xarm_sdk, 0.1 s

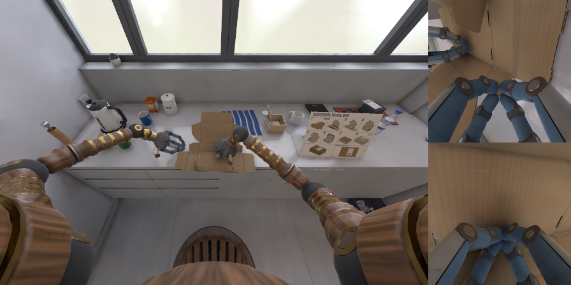R 638 -36 19, 15 35 -92, 64 67 36, 0, tips 0 -5 175, 9 4 178, 0 13 181, -9 4 177. L 667 211 72, 8 -76 -64, -65 44 -62, 9, tips 0 14 179, 15 0 178, 0 -15 178, -14 0 179. Base. Head 0 52. Camera 108 1 827, 62 0 -78, 0 -100 0
right.set_servo_cartesian([637.9, -35.9, 18.7, 158.7, -7.1, 139.1])
right.set_gripper_position(0)
right.move_thumb(0.0, -5.0, 174.8)
right.move_index(8.8, 4.0, 178.2)
right.move_middle(-0.3, 13.2, 180.6)
right.move_ring(-9.0, 4.4, 176.6)
left.set_servo_cartesian([667.2, 211.5, 71.9, -136.1, -27.5, -148.2])
left.set_gripper_position(41)
left.move_thumb(0.0, 14.1, 178.7)
left.move_index(14.6, -0.1, 178.5)
left.move_middle(0.3, -14.8, 178.2)
left.move_ring(-13.7, 0.2, 178.6)
base.move(0.0, 0.0, 0.0)
head.move(0.0, 51.6)

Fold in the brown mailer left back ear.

right.set_servo_cartesian([635.5, -31.7, 3.2, 159.3, -7.5, 139.2])
right.move_thumb(0.0, 12.6, 162.0)
right.move_index(-27.6, 0.2, 150.2)
right.move_middle(-0.2, -27.2, 149.4)
right.move_ring(24.2, 0.1, 151.9)
left.set_servo_cartesian([713.1, 204.3, 65.3, -138.2, -33.7, -141.0])
left.set_gripper_position(16)
left.move_thumb(0.0, 10.0, 179.0)
left.move_index(10.4, -0.1, 178.9)
left.move_middle(0.3, -11.1, 179.0)
left.move_ring(-9.6, 0.2, 178.9)
base.move(0.1, 0.1, 0.0)
